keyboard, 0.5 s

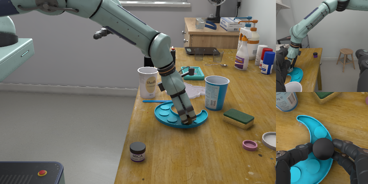R 177 483 898, 42 91 3, 7 0 -100, 38, tips 0 -30 177, 15 32 178, -15 29 178. L -80 262 1165, -1 7 -100, -100 1 1, 152, tips 0 92 177, 15 -91 178, -15 -91 178. Camera 527, 0 41 91, 100 0 0

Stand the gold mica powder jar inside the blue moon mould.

R> f2 x15 thumb 0 1 -1 middle 0 -2 1
